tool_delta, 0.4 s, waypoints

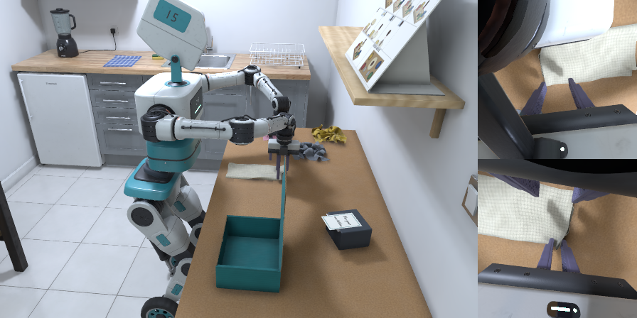R 189 850 1452, -1 100 -1, 99 1 -10, 19. L 182 815 1562, 0 100 0, -99 0 10, 58. Base. Camera 1673, 0 47 88, 100 0 0

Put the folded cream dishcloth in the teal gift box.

R500495470500500500521 L498518498500500500500
